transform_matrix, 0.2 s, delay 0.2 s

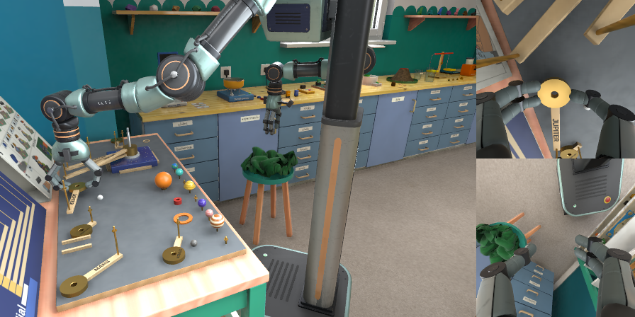R 175 -254 46, 0 -4 -100, 13 99 -3, 60, tips 0 -39 146, 12 38 146, -12 38 146. L 537 452 36, 0 0 -100, -84 -54 0, 39, tips 0 28 130, 12 -28 131, -12 -28 130. Base. Camera -165 1058 477, 33 -86 -39, -93 -36 1
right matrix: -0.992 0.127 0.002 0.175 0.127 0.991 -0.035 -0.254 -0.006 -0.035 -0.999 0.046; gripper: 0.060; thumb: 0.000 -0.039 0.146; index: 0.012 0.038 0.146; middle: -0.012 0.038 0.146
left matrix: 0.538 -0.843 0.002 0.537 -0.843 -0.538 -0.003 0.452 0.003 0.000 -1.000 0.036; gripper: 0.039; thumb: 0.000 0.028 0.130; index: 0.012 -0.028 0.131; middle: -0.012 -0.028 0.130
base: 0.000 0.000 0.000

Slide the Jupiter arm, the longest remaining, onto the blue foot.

right matrix: -0.992 0.127 0.003 0.175 0.127 0.991 -0.034 -0.254 -0.007 -0.033 -0.999 0.046
left matrix: 0.535 -0.845 0.002 0.536 -0.845 -0.535 -0.003 0.452 0.004 -0.001 -1.000 0.131; gripper: 0.024; thumb: 0.000 0.010 0.121; index: 0.012 -0.014 0.126; middle: -0.012 -0.016 0.126
